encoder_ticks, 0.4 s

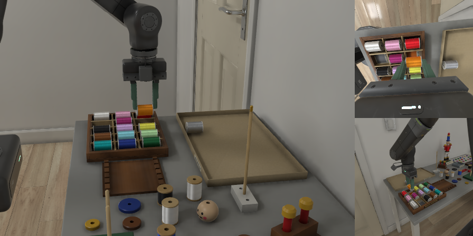R joints -17 33 95 0 51 -70, 505 70 77, 0 0 -100, 100 -5 0, 42. Torso joints 349. Base. Camera 357 -985 471, 20 90 -38, 98 -22 1
1851,2429,3132,2047,2630,1252,42,349,0,0,2048

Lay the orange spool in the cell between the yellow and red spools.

1852,2450,3141,2047,2600,1248,39,349,0,0,2048
